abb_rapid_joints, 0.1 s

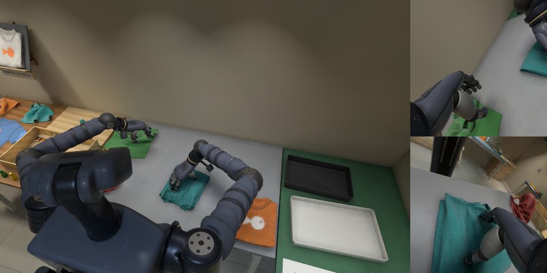R joints 75 18 -98 71 120 -72 -95, 470 -13 22, -1 2 -100, -75 67 2, 96, tips 16 -9 123, 21 106 124, 4 106 125, -13 107 122, -28 104 102. L joints 65 59 -66 100 75 -52 4, 587 243 154, 8 -5 -100, -82 57 -9, 46, tips 15 -17 124, 21 -77 125, 3 -78 125, -13 -78 121, -27 -80 109. Torso joints 673. Base. Camera -108 -300 1020, 66 20 -72, 28 -96 -2
T_ROB_R: MoveAbsJ [74.8,18.2,-98.3,71.5,120.3,-72.0,-95.0], vmax, fine, tool0;
T_ROB_R: g_MoveTo 96.0;
T_ROB_R: Set_thumb [15.6,-8.5,123.4];
T_ROB_R: Set_index [20.9,105.9,124.1];
T_ROB_R: Set_middle [4.1,106.5,125.1];
T_ROB_R: Set_ring [-13.0,106.7,121.9];
T_ROB_R: Set_little [-27.8,104.0,102.4];
T_ROB_L: MoveAbsJ [64.6,59.4,-66.2,100.4,75.0,-51.7,4.3], vmax, fine, tool0;
T_ROB_L: g_MoveTo 46.0;
T_ROB_L: Set_thumb [15.0,-16.6,124.3];
T_ROB_L: Set_index [21.0,-77.4,125.2];
T_ROB_L: Set_middle [3.5,-77.8,125.3];
T_ROB_L: Set_ring [-13.0,-78.0,121.3];
T_ROB_L: Set_little [-27.5,-79.9,109.4];
Set_torso [673.0];
Set_base [0.0,0.0,0.0];

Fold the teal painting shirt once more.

T_ROB_R: MoveAbsJ [76.2,18.2,-99.7,72.0,121.5,-71.4,-94.2], vmax, fine, tool0;
T_ROB_R: Set_thumb [15.5,-7.8,123.5];
T_ROB_R: Set_index [20.8,106.4,123.5];
T_ROB_R: Set_middle [4.2,106.5,125.1];
T_ROB_R: Set_ring [-12.9,106.1,122.0];
T_ROB_R: Set_little [-27.7,104.0,102.4];
T_ROB_L: MoveAbsJ [64.5,59.3,-66.2,100.5,74.8,-51.5,4.4], vmax, fine, tool0;
T_ROB_L: g_MoveTo 46.3;
T_ROB_L: Set_thumb [15.1,-16.9,124.3];
T_ROB_L: Set_index [21.0,-77.5,125.2];
T_ROB_L: Set_middle [3.5,-77.4,125.2];
T_ROB_L: Set_ring [-12.9,-78.2,121.3];
T_ROB_L: Set_little [-27.5,-79.6,109.3];
Set_base [-0.1,0.0,0.0];
